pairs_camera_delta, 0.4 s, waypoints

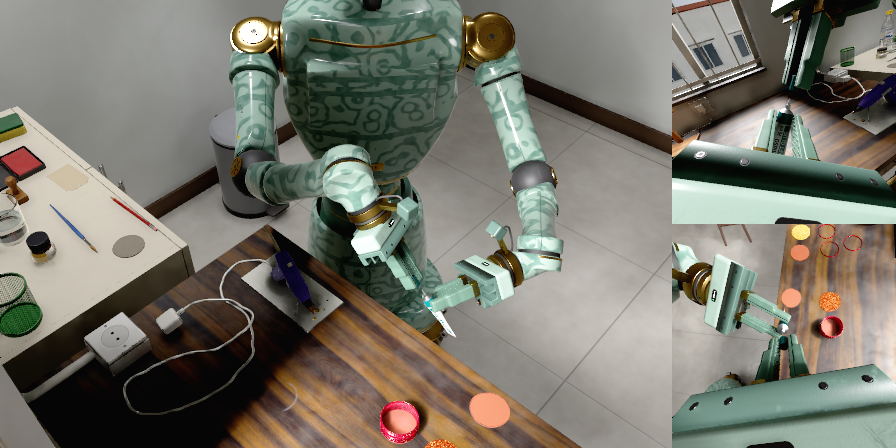R 124 88 1097, 51 80 32, -45 57 -68, 13. L 164 129 1114, -90 37 -21, -30 -20 93, 21. Camera 1040, -3 -72 -69

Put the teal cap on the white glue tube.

R: position x=+8 y=+6 z=+3 rotation rx=-5.1 ry=+3.8 rz=-1.6 grip=-3 | L: position x=+1 y=+0 z=+0 rotation rx=+0.0 ry=+0.2 rz=-0.1 grip=-2
